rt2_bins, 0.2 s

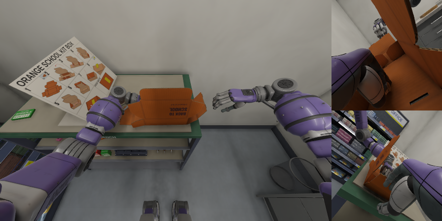R 449 -253 985, 9 50 -86, 3 86 51, 40, tips 15 19 124, 21 74 125, 4 74 125, -12 75 122. L 494 37 899, 2 -50 -86, -2 86 -51, 0, tips 22 -44 81, 17 -50 125, 6 -44 75, -10 -40 66. Base. Head 0 52. Camera 122 0 1384, 62 0 -79, 0 -100 0

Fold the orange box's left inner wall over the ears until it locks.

0 138 126 130 127 136 133 147 128 128 128 128 128 128 128 128 128 128 128 128 128 128 128 128 128 128 255 128 128 128 128 128 128 128 128 128 128 128 128 128 128 128 128 128
